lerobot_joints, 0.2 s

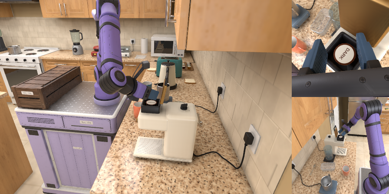R joints 57 28 -13 102 59 91 43, 590 -503 313, 63 62 -47, 70 -71 0, 52. Camera 664 -1181 619, -12 89 -43, 99 14 0
{"j1.pos": 56.6, "j2.pos": 28.1, "j3.pos": -12.8, "j4.pos": 101.8, "j5.pos": 59.2, "j6.pos": 91.2, "j7.pos": 43.4, "grip.pos": 55}

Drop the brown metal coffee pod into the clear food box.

{"j1.pos": 56.5, "j2.pos": 28.4, "j3.pos": -12.8, "j4.pos": 102.0, "j5.pos": 59.3, "j6.pos": 90.9, "j7.pos": 43.0, "grip.pos": 55}
